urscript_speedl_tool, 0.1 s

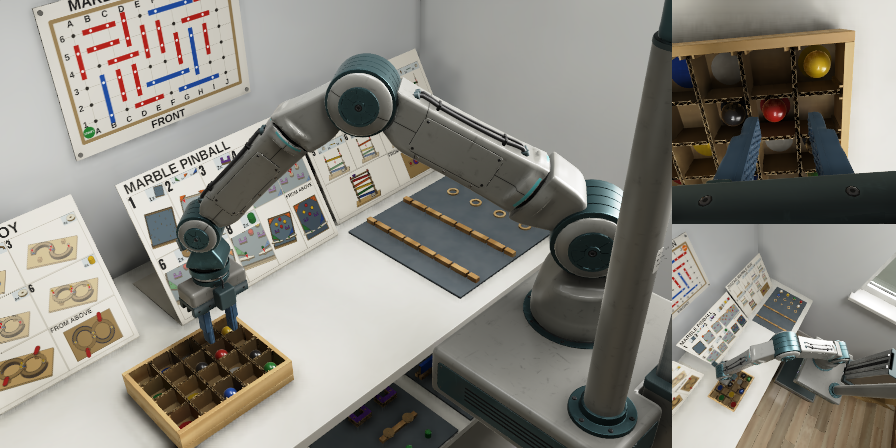R -255 895 987, -1 100 -1, 74 1 67, 38. Base. Camera 1741, -3 57 82, 100 6 0

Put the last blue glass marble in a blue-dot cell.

speedl(in_tool([0.026, 0.227, 0.001, 0.00, 0.00, 0.00]), a=5)
rq_move(166)
set_base([0.000, 0.000, 0.00])
